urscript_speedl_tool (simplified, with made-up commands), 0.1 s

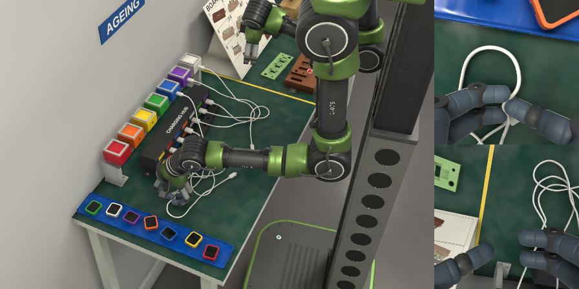R 107 1136 1489, -8 100 1, -12 0 -99, 23, tips 0 -21 129, 12 19 130, -12 19 130. L -127 1277 1003, 0 100 0, -94 0 35, 0, tips 0 6 130, 12 -5 131, -12 -5 131. Base. Camera 1292, 0 72 69, 100 0 0

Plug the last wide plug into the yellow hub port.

right: speedl(in_tool([0.000, 0.000, 0.000, 0.00, 0.00, 0.00]), a=5)
right: rq_move(209)
right: set_thumb([0.000, 0.000, 0.000])
right: set_index([0.000, 0.000, 0.000])
right: set_middle([0.000, 0.000, 0.000])
left: speedl(in_tool([0.042, 0.005, -0.018, 0.00, 0.00, 0.00]), a=5)
left: rq_move(255)
left: set_thumb([0.000, 0.000, 0.000])
left: set_index([0.000, 0.000, 0.000])
left: set_middle([0.000, 0.000, 0.000])
set_base([0.000, 0.000, 0.00])
